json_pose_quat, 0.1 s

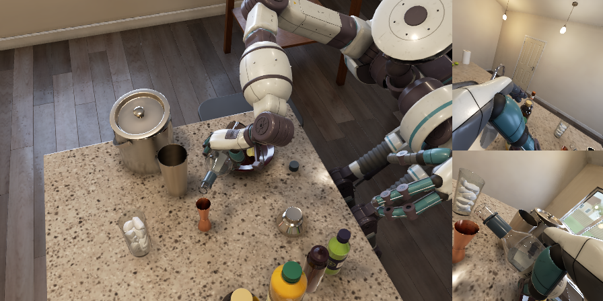R 751 63 120, 4 -18 -98, 78 -61 14, 41, tips 23 23 151, 30 85 153, 7 85 154. L 522 457 448, 64 -50 -58, -68 -72 -12, 119, tips 21 13 152, 30 -130 154, 6 -130 154. Camera 975 824 1107, -19 -62 -76, -96 29 1
{"right": {"position": [0.751, 0.063, 0.120], "rotation": [0.090, 0.897, 0.431, -0.022], "gripper": 0.041, "thumb": [0.023, 0.023, 0.151], "index": [0.030, 0.085, 0.153], "middle": [0.007, 0.085, 0.154]}, "left": {"position": [0.522, 0.457, 0.448], "rotation": [0.116, 0.816, -0.355, 0.441], "gripper": 0.119, "thumb": [0.021, 0.013, 0.152], "index": [0.030, -0.130, 0.154], "middle": [0.006, -0.130, 0.154]}}

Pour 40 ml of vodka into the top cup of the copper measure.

{"right": {"position": [0.750, 0.060, 0.123], "rotation": [0.100, 0.895, 0.432, -0.043], "gripper": 0.026, "thumb": [0.025, 0.053, 0.145], "index": [0.030, 0.066, 0.148], "middle": [0.007, 0.070, 0.147]}, "left": {"position": [0.521, 0.457, 0.448]}}
